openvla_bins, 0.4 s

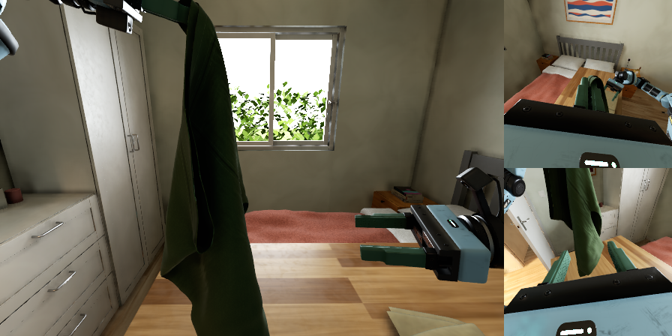R 180 106 342, -93 7 37, 32 -34 88, 70. L -88 -217 314, 93 15 34, 24 44 -87, 3. Base. Head 0 15. Camera 550, 0 -97 -26

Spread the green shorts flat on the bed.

112 127 131 126 125 132 163 127 125 143 128 108 122 1 128 128 128 128 128
